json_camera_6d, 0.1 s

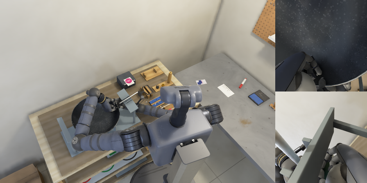R -163 93 1583, -64 21 -74, -68 -60 42, 0, tips 18 37 106, 19 53 107, 6 45 63, -10 43 56, -22 41 51. L -156 93 1578, 68 -9 73, 9 -97 -20, 3, tips 18 -33 107, 18 -60 108, 7 -43 72, -10 -42 62, -21 -39 57. Base. Camera 1478, 2 -62 -78
{"right": {"position": [-0.163, 0.093, 1.583], "rotation": [0.353, -0.775, -0.524, -0.685, -0.596, 0.420], "gripper": 0.000, "thumb": [0.018, 0.037, 0.106], "index": [0.019, 0.053, 0.107], "middle": [0.006, 0.045, 0.063], "ring": [-0.010, 0.043, 0.056], "little": [-0.022, 0.041, 0.051]}, "left": {"position": [-0.156, 0.093, 1.578], "rotation": [-0.731, -0.205, 0.651, 0.092, -0.975, -0.203], "gripper": 0.003, "thumb": [0.018, -0.033, 0.107], "index": [0.018, -0.060, 0.108], "middle": [0.007, -0.043, 0.072], "ring": [-0.010, -0.042, 0.062], "little": [-0.021, -0.039, 0.057]}, "base": [0.000, 0.000, 0.000]}

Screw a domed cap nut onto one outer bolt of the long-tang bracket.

{"right": {"position": [-0.163, 0.093, 1.582], "rotation": [0.353, -0.775, -0.524, -0.685, -0.596, 0.419], "gripper": 0.000, "thumb": [0.019, 0.042, 0.103], "index": [0.019, 0.049, 0.106], "middle": [0.006, 0.045, 0.063], "ring": [-0.010, 0.043, 0.056], "little": [-0.021, 0.041, 0.051]}, "left": {"position": [-0.156, 0.093, 1.579], "rotation": [-0.731, -0.210, 0.650, 0.096, -0.974, -0.206], "gripper": 0.004, "thumb": [0.018, -0.034, 0.107], "index": [0.018, -0.060, 0.108], "middle": [0.007, -0.043, 0.074], "ring": [-0.010, -0.042, 0.064], "little": [-0.021, -0.039, 0.059]}, "base": [0.000, 0.000, 0.000]}
